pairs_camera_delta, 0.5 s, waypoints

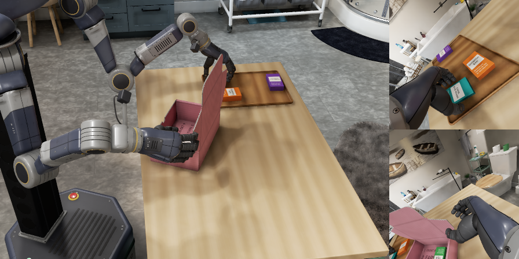R -27 10 1174, 45 -14 88, 87 31 -39, 39, tips 15 20 124, 21 74 126, 4 74 125, -13 75 122, -28 77 109. L 86 -191 1722, -1 79 61, -100 -1 0, 62, tips 15 -8 124, 21 -86 125, 4 -85 126, -12 -86 121, -28 -90 109. Base. Camera 1783, 1 -79 -61

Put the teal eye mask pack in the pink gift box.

R: position x=+0 y=+1 z=-1 rotation rx=-0.2 ry=+0.1 rz=-0.3 grip=-1 thumb thumb_x=+0 thumb_y=+0 thumb_z=+0 index index_x=+0 index_y=+0 index_z=+0 ring ring_x=+0 ring_y=+0 ring_z=+0 little little_x=-1 little_y=+0 little_z=+0 | L: position x=+0 y=+7 z=+6 rotation rx=+0.0 ry=+0.0 rz=-0.1 grip=-9 thumb thumb_x=+0 thumb_y=-4 thumb_z=+0 index index_x=+0 index_y=+5 index_z=+0 middle middle_x=+0 middle_y=+5 middle_z=+0 ring ring_x=+0 ring_y=+5 ring_z=+0 little little_x=+0 little_y=+4 little_z=+0 | base forward=+0 left=+0 turn_left=+0.0
